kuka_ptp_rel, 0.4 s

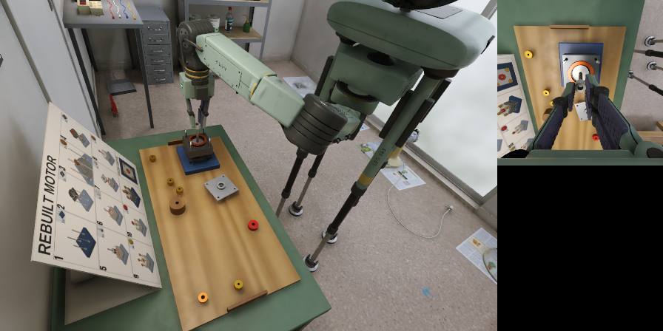R joints -13 112 78 104 66 96 17, 563 -315 176, 0 0 -100, -93 37 0, 16. Torso joints 571. Base. Camera 975 207 646, -58 -42 -69, -68 72 14

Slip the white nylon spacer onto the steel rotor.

PTP_REL {A1 -0.14, A2 -1.50, A3 1.86, A4 1.94, A5 1.81, A6 -1.96, A7 -0.81}
GRIP(9.6)
